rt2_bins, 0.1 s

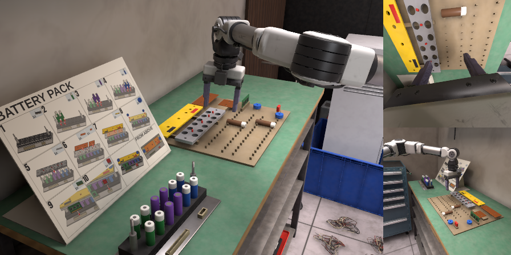R 796 -58 117, 6 2 -100, -100 -5 -6, 76. Base. Camera 503 918 557, 33 -83 -45, -93 -37 0

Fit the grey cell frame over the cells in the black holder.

0 129 124 129 126 130 122 78 128 128 128
